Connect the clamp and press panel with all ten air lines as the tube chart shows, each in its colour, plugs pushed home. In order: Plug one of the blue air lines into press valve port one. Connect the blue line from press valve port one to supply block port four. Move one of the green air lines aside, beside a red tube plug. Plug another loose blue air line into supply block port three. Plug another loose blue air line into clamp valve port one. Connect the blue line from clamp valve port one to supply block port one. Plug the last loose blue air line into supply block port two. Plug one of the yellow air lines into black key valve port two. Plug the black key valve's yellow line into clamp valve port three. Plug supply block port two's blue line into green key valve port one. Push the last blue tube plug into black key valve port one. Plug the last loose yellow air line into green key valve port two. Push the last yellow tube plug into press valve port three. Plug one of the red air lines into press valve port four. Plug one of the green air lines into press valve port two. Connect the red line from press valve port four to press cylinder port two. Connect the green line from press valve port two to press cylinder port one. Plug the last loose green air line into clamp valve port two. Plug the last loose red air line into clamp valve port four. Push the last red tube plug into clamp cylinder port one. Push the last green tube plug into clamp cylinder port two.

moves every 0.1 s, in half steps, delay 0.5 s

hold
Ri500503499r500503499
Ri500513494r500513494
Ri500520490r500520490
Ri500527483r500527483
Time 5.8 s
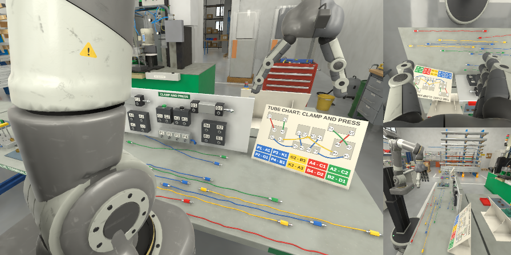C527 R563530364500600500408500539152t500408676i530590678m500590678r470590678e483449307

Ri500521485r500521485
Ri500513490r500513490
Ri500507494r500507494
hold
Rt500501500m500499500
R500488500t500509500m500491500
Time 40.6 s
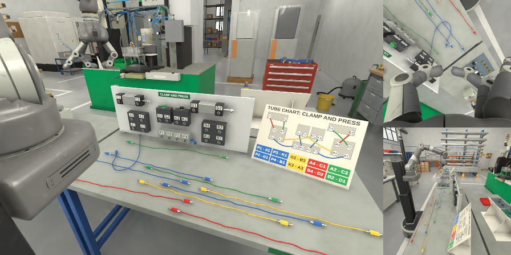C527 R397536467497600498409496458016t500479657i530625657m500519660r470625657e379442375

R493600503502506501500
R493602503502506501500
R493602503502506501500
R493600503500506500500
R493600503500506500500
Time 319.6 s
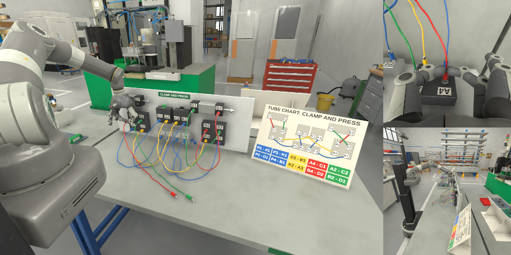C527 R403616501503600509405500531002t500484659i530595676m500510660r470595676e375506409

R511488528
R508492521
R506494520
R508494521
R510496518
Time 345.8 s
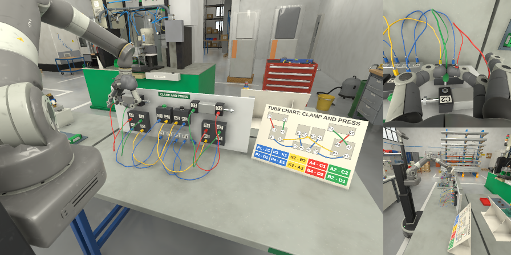C527 R414588487489599503407488534001t500485658i530594676m500510661r470595676e387479400

hold
hold
hold
hold
R502500501
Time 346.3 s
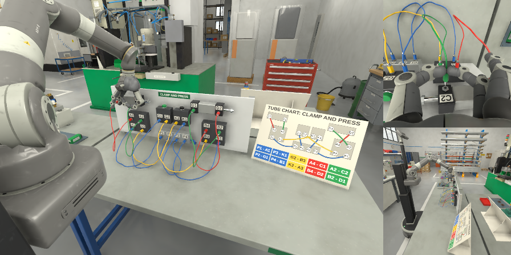C527 R416590491488599504407488534001t500486658i530594676m500510661r470595677e390483404

R505502508501498498500
R506502513503498499500
R504502512
R503502507
R504504505
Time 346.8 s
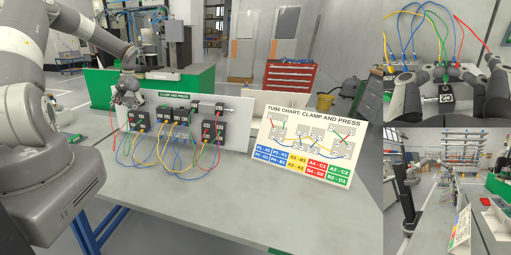C527 R416590491488599504407488534001t500486658i530594676m500510661r470595677e389483404

R503502507
R503500507
R504496509503500499500
R502492513509496496500
R502486513518494494500
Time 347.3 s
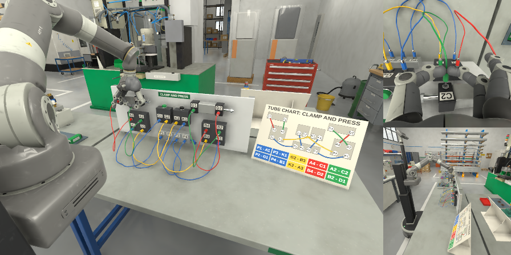C527 R417591494489599505406488533001t500486658i530594676m500510661r470595677e390485405

R503486514
R503490514506500499500
hold
hold
hold
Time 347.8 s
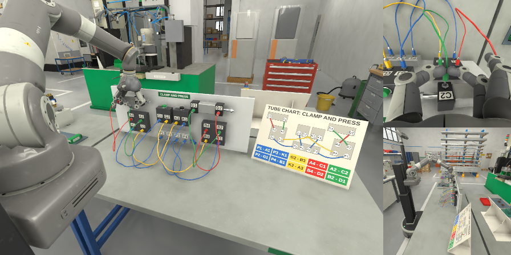C527 R417591494490599509406488530001t500485658i530594676m500510661r470595677e390485405

hold
hold
hold
R502498504503498499500
R505498508506498499500
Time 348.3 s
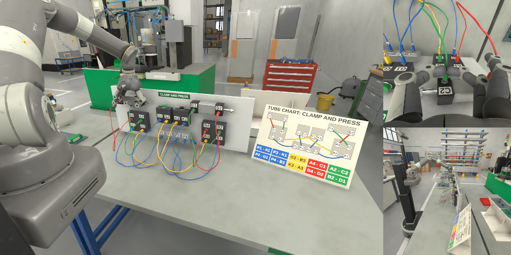C527 R417589496491599513405488530001t500485658i530594676m500510661r470595677e388483403

R504496512508498498500
R506496513509498496500
R507494516
R506492520
R509492524
R509490524
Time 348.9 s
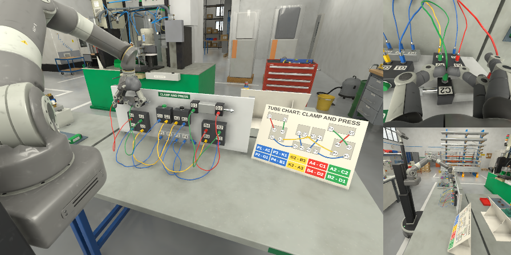C527 R418590496491599514405488528001t500485658i530594676m500510661r470595677e388483403

R507490523
R505492522
R508494521
R509494520
R506494513
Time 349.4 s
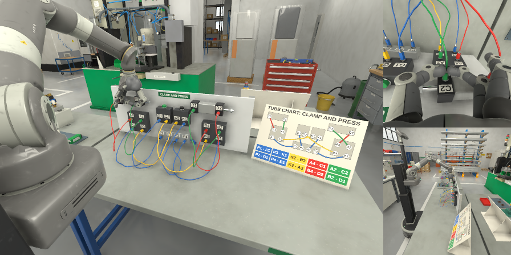C527 R418590497493598516405488527001t500485658i530594676m500510661r470595677e388483403

R501494506
R498494499
R498496496
R498496496
hold
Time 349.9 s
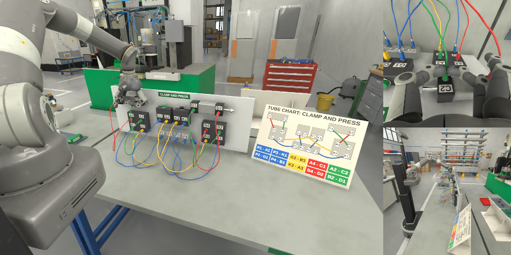C527 R418590498493598516405488528001t500485658i530594676m500510661r470595677e388483403

hold
R499496497t500507496m500488493
R499494497t500501500m500499500
R500482493t500498500m500501500
R498468485t500497500m500503500
R492462467t500496499i500502499m500505499r500502499
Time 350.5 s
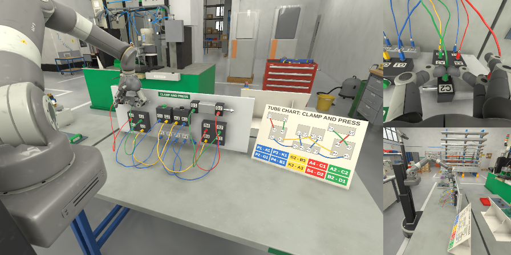C527 R418590497493598517405488528001t500485659i530594676m500510661r470595677e387482402

R487464448498500499500t500489499i500514493m500513499r500516491
R486466428496500500500t500482499i500517491m500520499r500517491
R492468413492502498500t500483500i500520488m500519500r500516490
R500472404488504497500i500517488r500514490
R507476401488504497500r500512491
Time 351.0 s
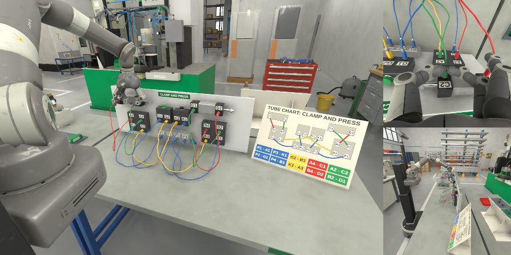C527 R418585495493598518405488527005t500483659i530594676m500511661r470595677e387479400

R511482401486504496500i500507494r500509493
R514484401485504498500t500499500i500504497r500504496
R516484402487504499500i500503498r500502498
R515486403488504497500
R514492412
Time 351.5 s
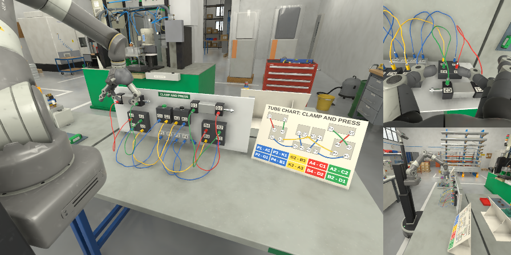C527 R416576473494599513405491530045t500465658i530619662m500533661r470618663e382466385

R511498425494500499500
R509510447
R507520469
R504516486
R500508496
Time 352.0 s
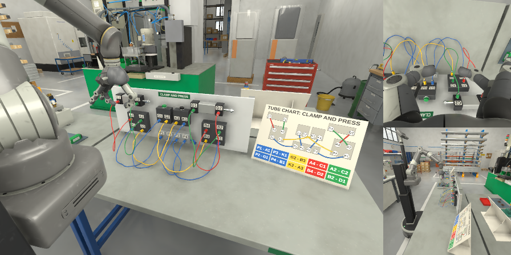C527 R419572446497600503406496534048t500463658i530625657m500534661r470624657e382455369

hold
hold
hold
hold
hold
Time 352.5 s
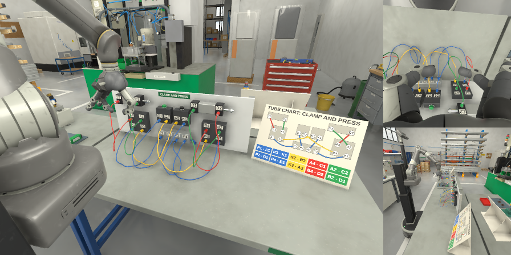C527 R421575436497600501406497534048t500463658i530625657m500534661r470624657e384451363

hold
hold
hold
hold
hold
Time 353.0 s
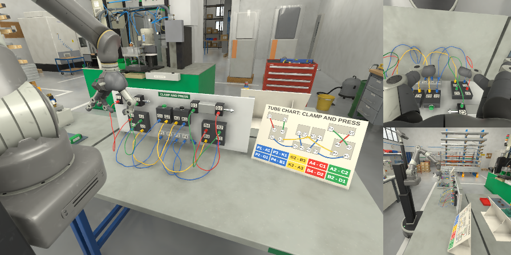C527 R421575436497600501406497534048t500463658i530625657m500534661r470624657e383451363

hold
hold
hold
hold
hold
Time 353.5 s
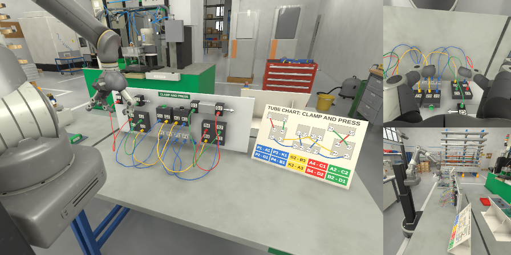C527 R421575436497600501406497534048t500463658i530625657m500534661r470624657e383451363

done
